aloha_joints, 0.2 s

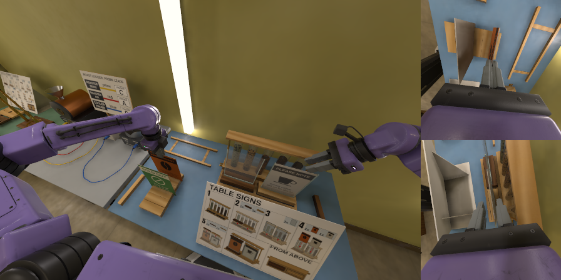R joints 100 80 87 109 95 90 -82, 468 -275 1052, 8 55 -83, 99 -13 1, 26. L joints 125 68 54 117 -53 -99 -24, 450 306 980, 2 4 -100, 99 -15 1, 0. Torso joints 760. Base. Camera 128 16 1475, 67 14 -73, 20 -98 0
[2.174, 1.192, 0.939, 2.040, -0.925, -1.725, -0.418, 0.00, 1.750, 1.401, 1.517, 1.909, 1.650, 1.572, -1.429, 0.28, 0.760, 0.000, 0.000, 0.000]

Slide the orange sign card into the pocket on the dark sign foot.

[2.215, 1.192, 0.945, 2.036, -0.875, -1.769, -0.405, 0.00, 1.750, 1.400, 1.517, 1.908, 1.650, 1.572, -1.428, 0.28, 0.760, 0.000, 0.000, 0.000]
